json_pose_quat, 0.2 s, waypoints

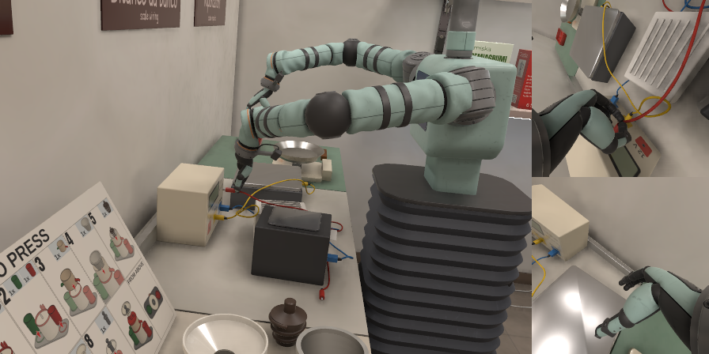R 523 -258 243, -31 21 -93, 95 0 -31, 74, tips 12 -4 105, 18 83 105, 3 83 105. L 537 99 128, 24 37 -90, -9 93 36, 0, tips 14 -31 90, 16 -45 92, 5 -38 54. Base. Camera 364 1281 574, 8 -95 -31, -99 -11 8
{"right": {"position": [0.523, -0.258, 0.243], "rotation": [0.184, -0.705, -0.683, 0.040], "gripper": 0.074, "thumb": [0.012, -0.004, 0.105], "index": [0.018, 0.083, 0.105], "middle": [0.003, 0.083, 0.105]}, "left": {"position": [0.537, 0.099, 0.128], "rotation": [0.128, -0.020, 0.973, 0.189], "gripper": 0.000, "thumb": [0.014, -0.031, 0.090], "index": [0.016, -0.045, 0.092], "middle": [0.005, -0.038, 0.054]}, "base": [0.000, 0.000, 0.000]}

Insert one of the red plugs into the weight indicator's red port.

{"right": {"position": [0.524, -0.258, 0.243], "thumb": [0.013, -0.004, 0.105], "index": [0.018, 0.082, 0.105], "middle": [0.003, 0.082, 0.105]}, "left": {"position": [0.539, 0.110, 0.102], "rotation": [0.118, -0.018, 0.975, 0.189], "thumb": [0.015, -0.037, 0.088], "index": [0.017, -0.040, 0.089], "middle": [0.005, -0.038, 0.053]}}
